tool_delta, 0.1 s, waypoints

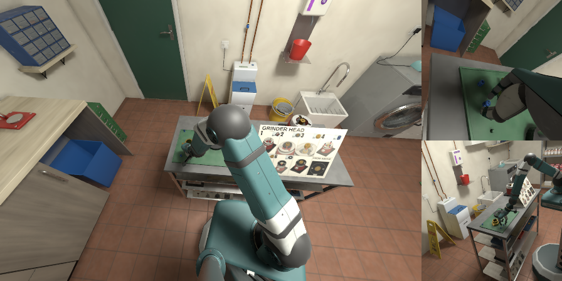R -138 768 418, 0 100 -1, -60 1 80, 11, tips 15 29 124, 15 66 126, 6 44 74. Base. Camera 796, 0 82 57, 100 0 0

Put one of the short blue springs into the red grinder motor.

R499500499499500502494t500505500i500494500m499500500 B500500500
